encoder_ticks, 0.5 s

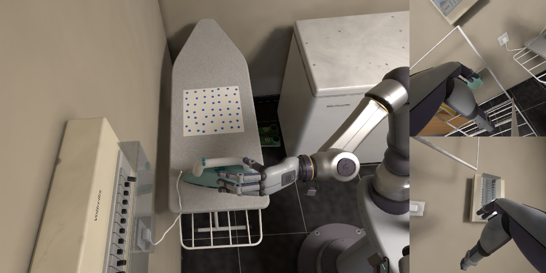R joints -25 18 106 -140 44 69, 629 -114 1265, 79 -54 -28, 61 67 43, 106, tips 17 -13 136, 28 115 137, 6 115 138, -18 116 134. L joints -27 11 85 -36 61 31, 510 212 1185, 0 0 -100, -100 0 0, 106, tips 17 12 136, 28 -115 137, 5 -116 138, -18 -116 134. Camera 699 226 1973, -1 -55 -84, -99 12 -7
1758,2254,3255,452,2548,2830,106,17,-13,136,28,115,137,6,115,138,-18,116,134,1746,2168,3019,1636,2738,2405,106,17,12,136,28,-115,137,5,-116,138,-18,-116,134

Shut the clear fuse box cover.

done
